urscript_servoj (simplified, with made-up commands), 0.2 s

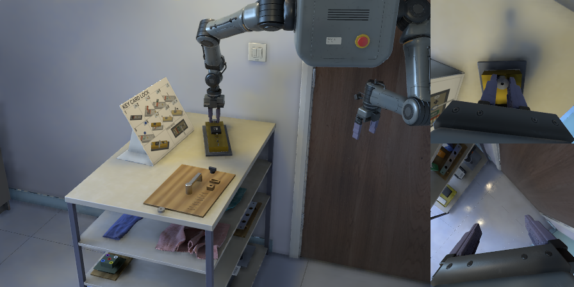R joints -34 6 -20 124 33 -82 127, 235 -176 107, 9 7 -99, 63 -78 1, 94. L joints 62 50 -106 58 -48 3 -82, 464 487 55, 0 0 -100, -7 -100 0, 25. Torso joints 607. Base. Camera -1853 307 1040, 90 7 -43, 7 -100 -1
right: servoj([-0.5940, 0.1061, -0.3485, 2.1556, 0.5801, -1.4270, 2.2207])
right: rq_move(0)
left: servoj([1.0757, 0.8753, -1.8509, 1.0179, -0.8400, 0.0548, -1.4265])
left: rq_move(188)
set_torso([0.607])
set_base([0.000, 0.000, 0.0000])

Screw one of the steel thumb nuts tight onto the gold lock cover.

left: servoj([1.1356, 0.8636, -1.9762, 1.0401, -0.7899, 0.0882, -1.8312])
left: rq_move(193)
set_base([0.000, 0.000, 0.0001])
